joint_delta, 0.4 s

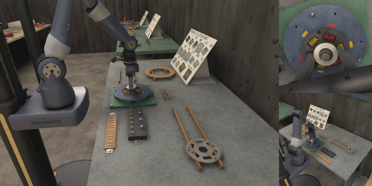R joints -19 30 107 1 43 19, 400 122 70, -1 1 -100, 0 100 1, 52. Torso joints 538. Base. Camera 386 -814 498, 6 89 -46, 100 -8 -3

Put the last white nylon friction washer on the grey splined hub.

R502499499496496506494 B500500500
